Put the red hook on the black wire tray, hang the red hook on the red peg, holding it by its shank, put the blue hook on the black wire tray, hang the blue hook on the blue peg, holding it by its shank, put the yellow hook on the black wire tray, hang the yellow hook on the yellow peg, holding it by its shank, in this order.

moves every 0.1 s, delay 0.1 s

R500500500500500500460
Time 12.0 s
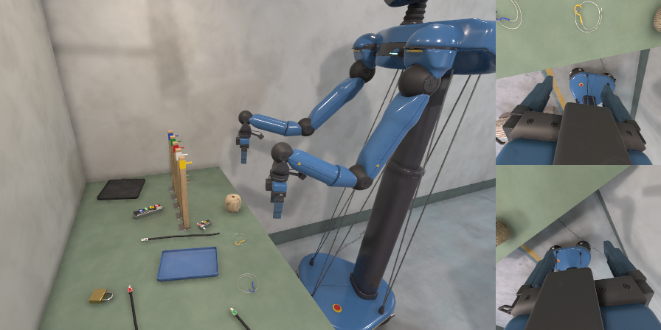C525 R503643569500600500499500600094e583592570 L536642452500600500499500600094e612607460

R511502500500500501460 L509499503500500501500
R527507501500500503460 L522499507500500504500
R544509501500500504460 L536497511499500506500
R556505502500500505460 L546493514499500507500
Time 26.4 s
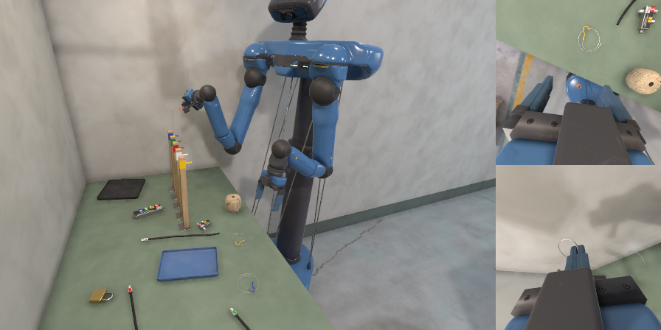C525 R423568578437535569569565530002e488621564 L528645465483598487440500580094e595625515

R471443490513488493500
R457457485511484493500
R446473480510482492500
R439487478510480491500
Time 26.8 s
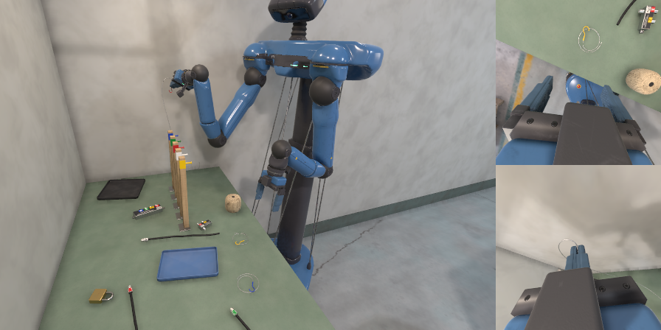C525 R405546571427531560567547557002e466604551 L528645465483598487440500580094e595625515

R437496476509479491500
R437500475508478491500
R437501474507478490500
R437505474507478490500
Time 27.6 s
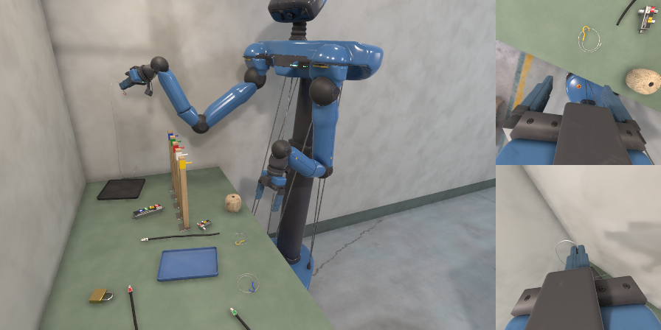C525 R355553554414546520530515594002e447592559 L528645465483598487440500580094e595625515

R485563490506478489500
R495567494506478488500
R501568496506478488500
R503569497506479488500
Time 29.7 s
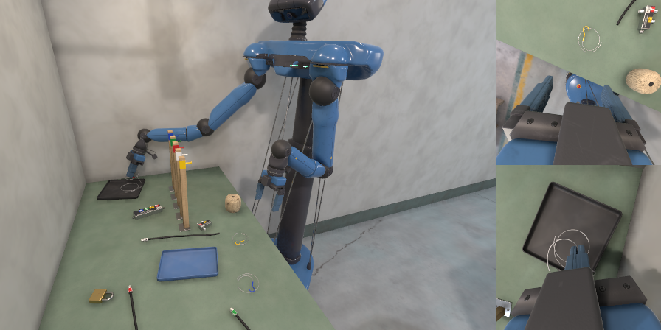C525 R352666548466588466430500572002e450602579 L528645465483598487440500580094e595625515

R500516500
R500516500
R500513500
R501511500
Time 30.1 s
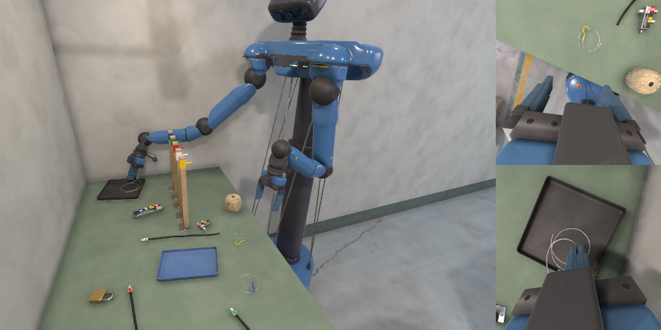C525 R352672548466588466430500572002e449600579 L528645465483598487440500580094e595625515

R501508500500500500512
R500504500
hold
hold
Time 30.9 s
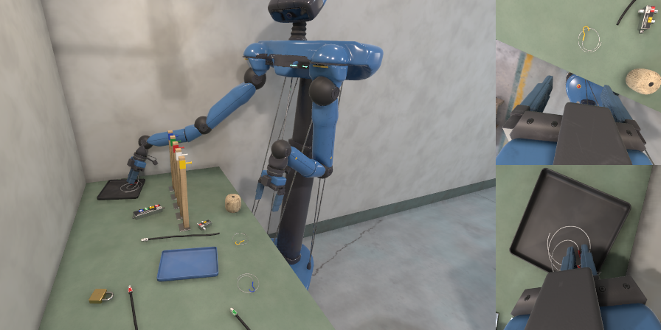C525 R352675548466588466430500572014e448599579 L528645465483598487440500580094e595625515

R501498500
R500491500
R500483500
R500471500
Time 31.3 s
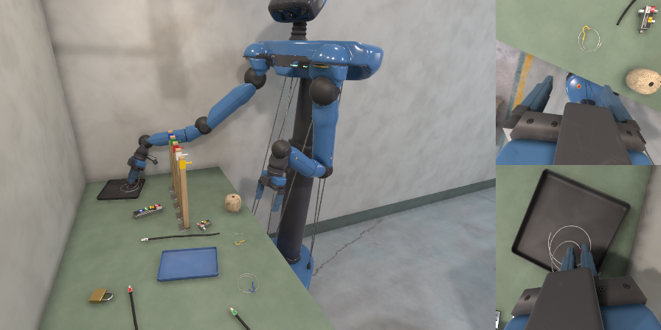C525 R352672548466588466430500572014e449601579 L528645465483598487440500580094e595625515

R501464500
R500464500
R500471500
R500484500
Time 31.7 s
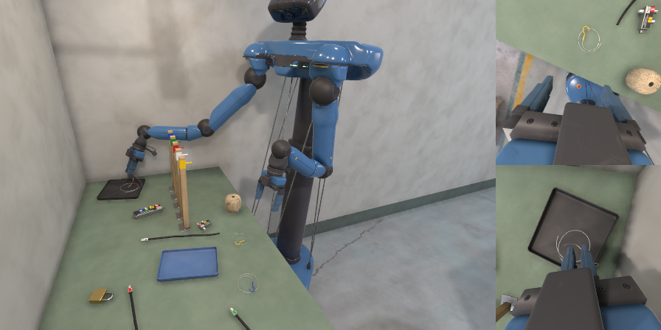C525 R352657548466588466430500572014e451603579 L528645465483598487440500580094e595625515

R499495500
hold
hold
hold
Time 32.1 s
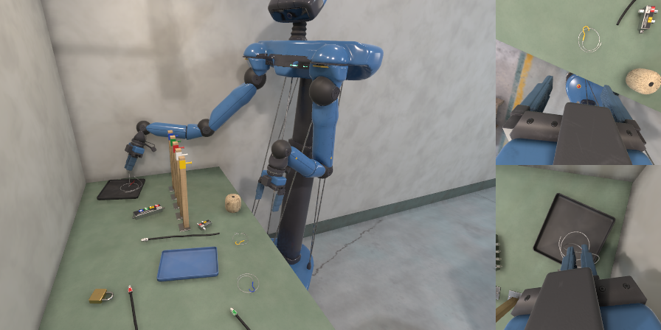C525 R352655548466588466430500572014e451603579 L528645465483598487440500580094e595625515

R501499500
hold
hold
hold
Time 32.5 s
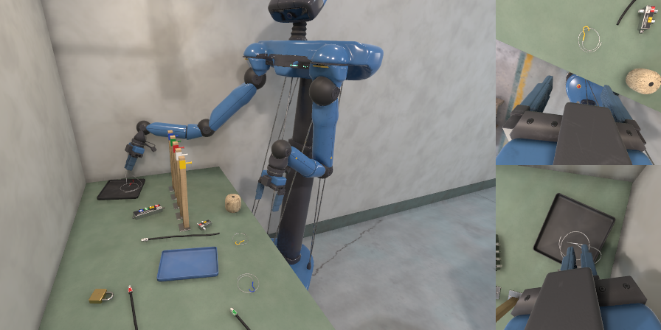C525 R352655548466588466430500572014e451603579 L528645465483598487440500580094e595625515

hold
hold
hold
hold
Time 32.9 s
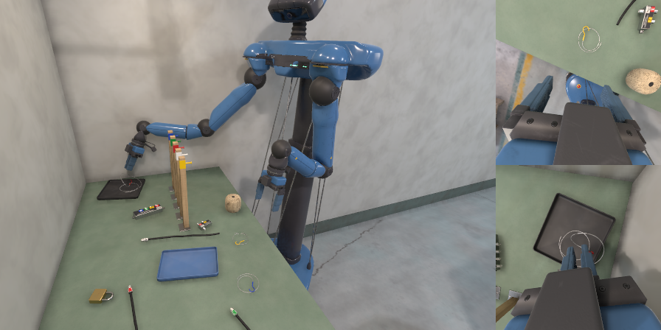C525 R352655548466588466430500572014e451603579 L528645465483598487440500580094e595625515

hold
hold
hold
hold
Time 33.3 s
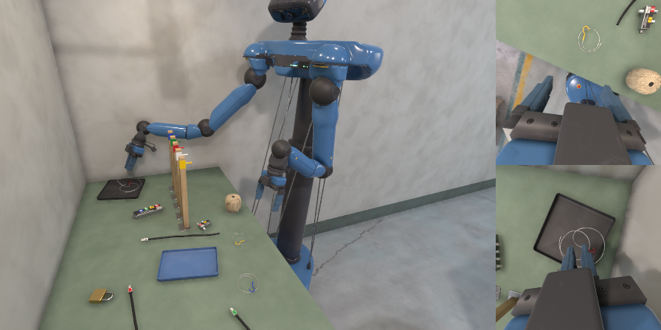C525 R352655548466588466430500572014e451603579 L528645465483598487440500580094e595625515

hold
hold
hold
hold
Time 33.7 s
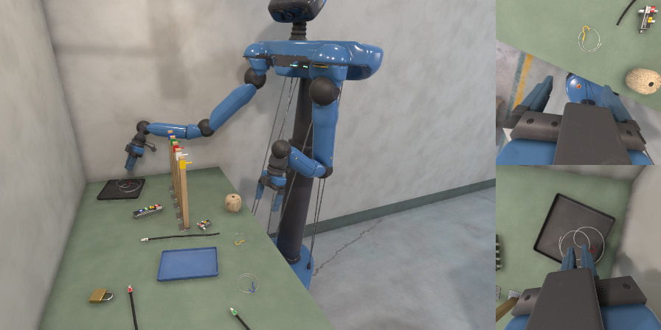C525 R352655548466588466430500572014e451603579 L528645465483598487440500580094e595625515

hold
hold
hold
hold
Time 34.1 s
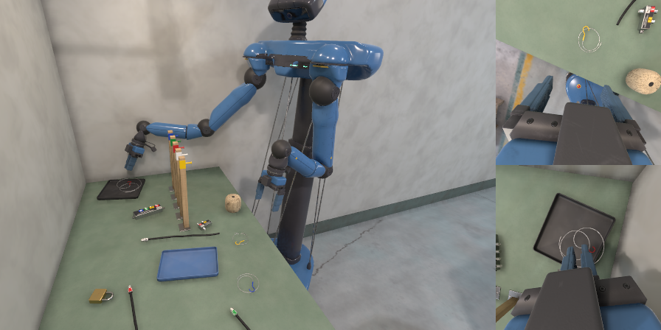C525 R352655548466588466430500572014e451603579 L528645465483598487440500580094e595625515

hold
hold
hold
hold
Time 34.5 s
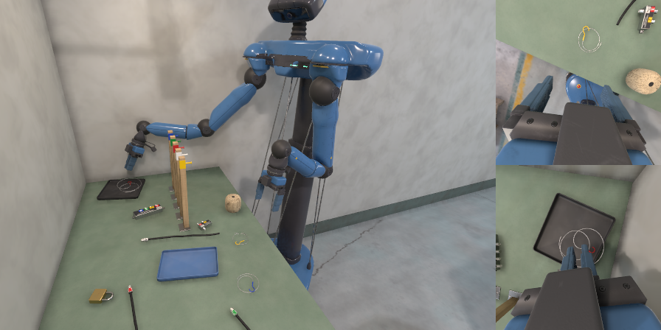C525 R352655548466588466430500572014e451603579 L528645465483598487440500580094e595625515

hold
hold
R502500501 B501498501
R504500503500501500500 B502496503
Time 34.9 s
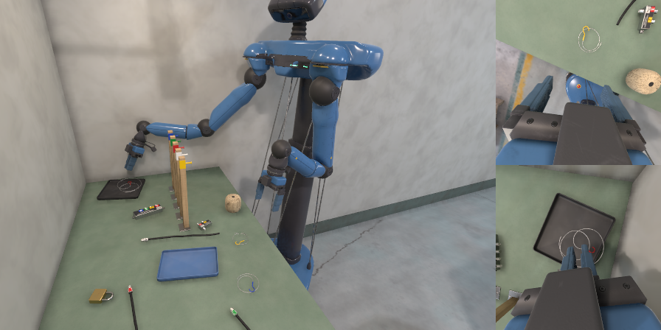C525 R352655548466588466430500572014e451603580 L528645465483598487440500580094e595625515

R505500505 B503493505
R506500506500501500500 B503491507
R508501506500502500500 B504489508
R510501507500502500500 B505488509
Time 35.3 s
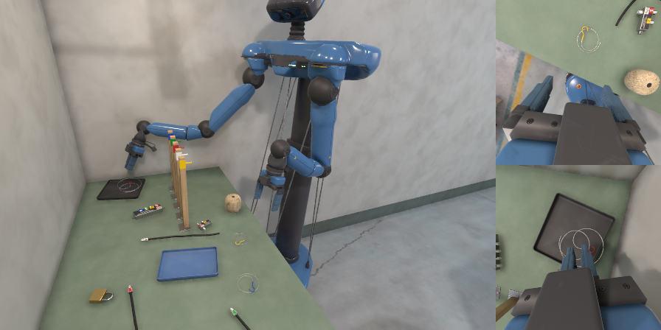C525 R352655548466588467430500572014e451606581 L527645466483598486438500579094e592625518

R512499507500502500500 B506487510
R512499507500502500500 B505487510
R511501507500502500500 B505487510
R511500508500502500500 B505487510
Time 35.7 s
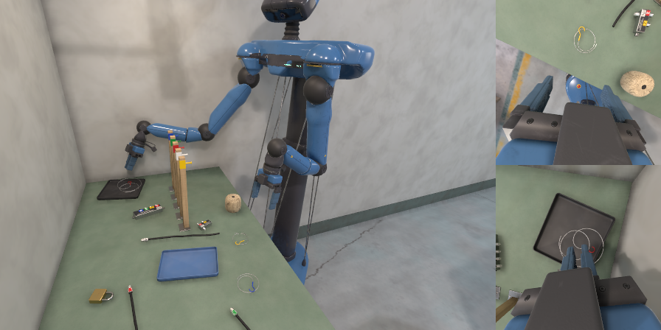C525 R352655548466588467430500572014e451610582 L524645468483598486436500577094e589625521

R511499508500502500500 B506487510
R510500507 B505488508
R507500505500501500500 B504490507
R506500504 B503493506
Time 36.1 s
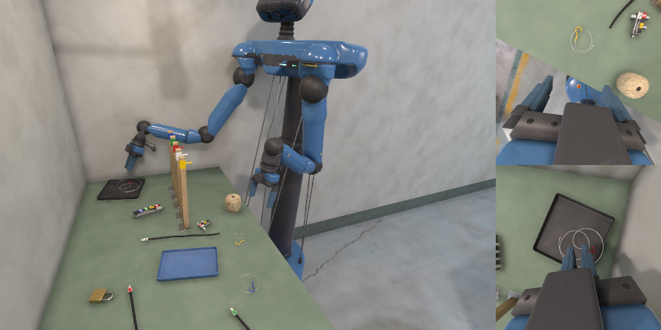C525 R352655548466588466430500572014e450613583 L522645470484598485434500575094e585625525

R505499503500501500500 B502495504
R504499501 B501497502
hold
hold
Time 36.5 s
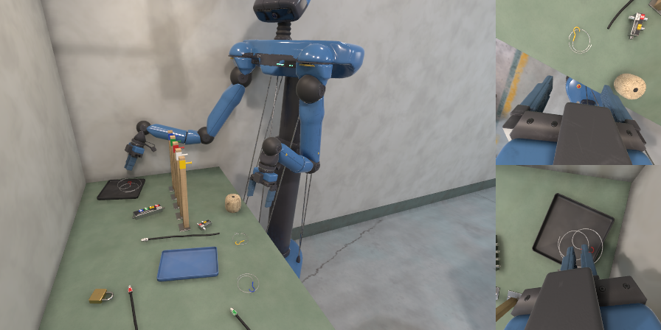C525 R352655548466588466430500572014e450615584 L521645471484598485433500574094e583625527

hold
hold
R500503500504495499507
R500507500508489499500
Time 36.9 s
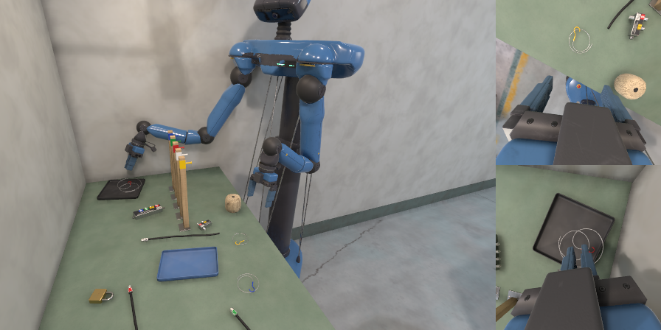C525 R352655548466588467430500571014e450615584 L521645471484598485433500574094e583625527

R499509499511485499500
R498511499513482498500
R498512499513480498500
R499512499514480498500
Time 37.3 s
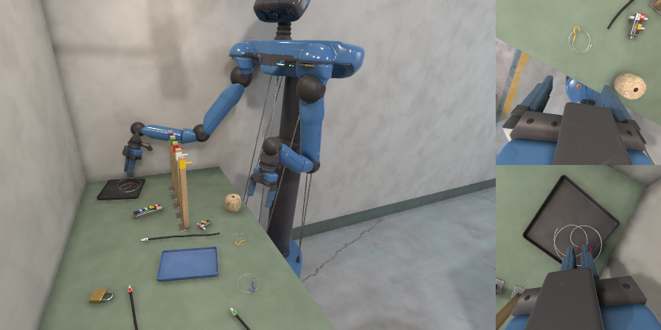C525 R351660547477595477412490547014e442609580 L521645471484598485433500574094e583625527

R499511499514481498500
R498510500514481498500
R498509500513482498500
R498508500511485498500
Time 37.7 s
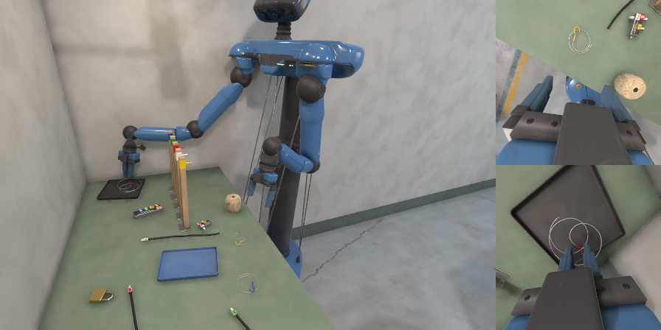C525 R351665547485598490403487521021e437605576 L521645471484598485433500574094e583625527

R499507500509488499500
R499505500507491499500
R500502500504495500500
R500500500
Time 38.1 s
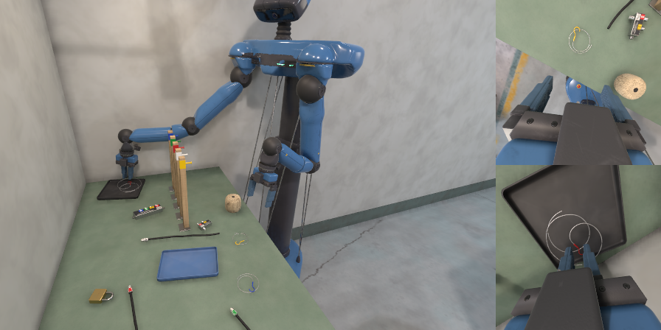C525 R350668547488599500401488502021e432599572 L521645471484598485433500574094e583625527

hold
R500499500500500500500
R500501500
R501510500500500498500
R502518499500500497500
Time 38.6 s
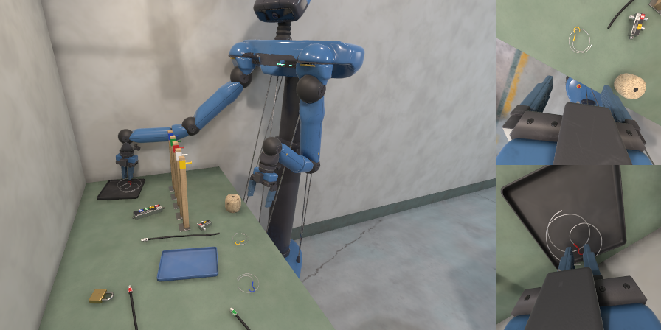C525 R350668547488599500401488502021e433599572 L521645471484598485433500574094e583625527

R503519499500500497500
R502516500500500497500
R502512500
R501508500
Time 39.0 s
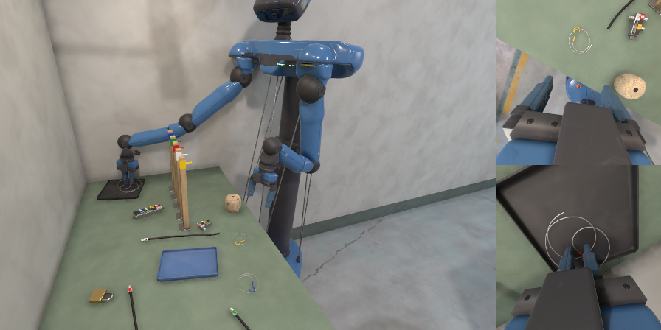C525 R351676547493600501400493502021e428594571 L521645471484598485433500574094e583625527

R500506500
R499503500
hold
hold
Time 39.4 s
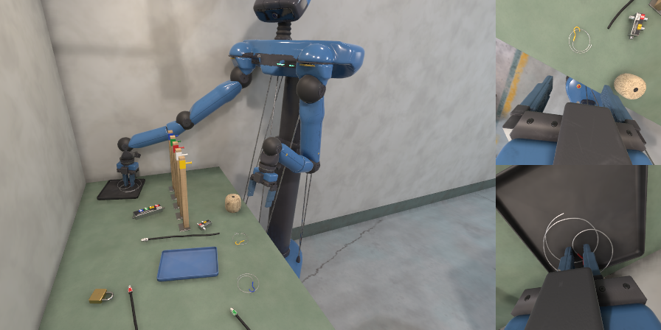C525 R351679547493600500400493502021e426591570 L521645471484598485433500574094e583625527

R500501500500500500479
hold
hold
hold
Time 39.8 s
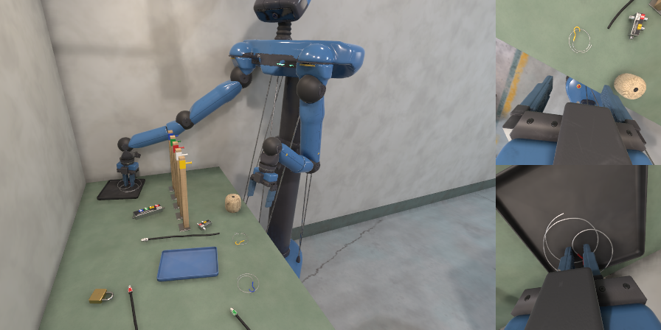C525 R351679547493600500400493502017e426591570 L521645471484598485433500574094e583625527

hold
hold
hold
hold
R500487497497507501500
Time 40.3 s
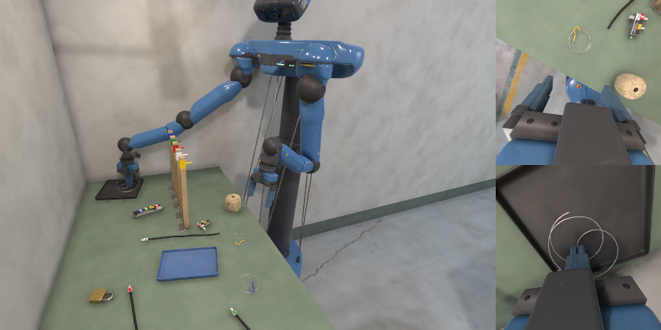C525 R351679547493600500400493502002e426591570 L521645471484598485433500574094e583625527

R501473493495514502500
R501463495495515504500
R499455500495514506500
R498450503494513507500
